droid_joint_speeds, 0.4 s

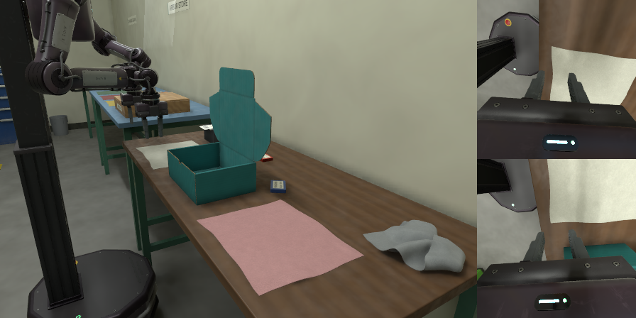R joints -22 14 -32 115 54 -89 70, 285 -149 133, 0 -1 -100, 100 0 0, 41. L joints 39 41 -82 111 -75 -44 61, 286 124 133, 0 0 -100, 100 0 0, 40. Torso joints 945. Base. Camera -10 -1341 446, 46 83 -33, 87 -49 0

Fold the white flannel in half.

[-0.02, -0.21, 0.12, -0.19, -0.07, 0.16, -0.11, 0.63, -0.05, -0.01, -0.03, -0.16, 0.21, -0.01, -0.22, 0.64, 0.000, 0.000, 0.000, 0.000]
